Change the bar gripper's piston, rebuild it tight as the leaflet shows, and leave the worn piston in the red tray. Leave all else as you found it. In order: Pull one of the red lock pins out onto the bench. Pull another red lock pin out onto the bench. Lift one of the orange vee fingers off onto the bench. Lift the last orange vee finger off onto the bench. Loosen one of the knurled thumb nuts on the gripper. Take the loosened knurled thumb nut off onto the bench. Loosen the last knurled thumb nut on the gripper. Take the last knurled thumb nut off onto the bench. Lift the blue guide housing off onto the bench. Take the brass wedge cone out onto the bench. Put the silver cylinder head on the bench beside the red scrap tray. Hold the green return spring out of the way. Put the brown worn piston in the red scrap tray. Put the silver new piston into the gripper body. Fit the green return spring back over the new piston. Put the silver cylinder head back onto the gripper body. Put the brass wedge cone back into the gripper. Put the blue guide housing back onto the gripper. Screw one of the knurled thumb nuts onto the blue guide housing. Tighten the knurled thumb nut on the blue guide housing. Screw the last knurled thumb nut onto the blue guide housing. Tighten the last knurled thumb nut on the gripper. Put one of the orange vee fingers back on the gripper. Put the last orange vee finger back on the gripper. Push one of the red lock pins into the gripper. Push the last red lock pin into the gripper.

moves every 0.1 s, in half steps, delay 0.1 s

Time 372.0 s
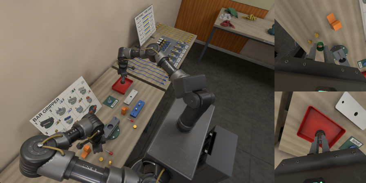C550 R490752490500600500529500404011e541658466 L463736333500600500472500596025e432637290

hold
hold
R500516496
R500534494
R502544496
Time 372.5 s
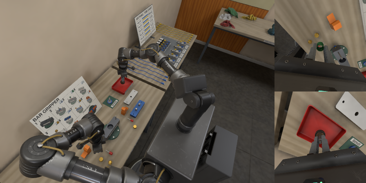C550 R490753490500600500529500404011e541659466 L463736333500600500472500596025e432637290

R500540500
R500528500
R502516498502500500517
R500506500
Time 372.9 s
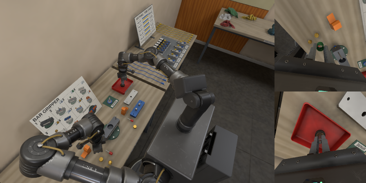C550 R490762489500600500529500404011e540664465 L463736333500600500472500596025e432637290

hold
hold
hold
hold
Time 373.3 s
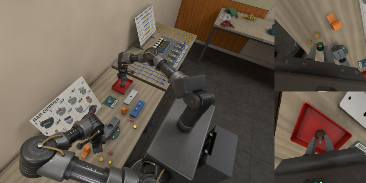C550 R490763489500600501529500404028e539665465 L463736333500600500472500596025e432637290

R502500498
R502496498
R500480500
R500462500
R498448494500502500500
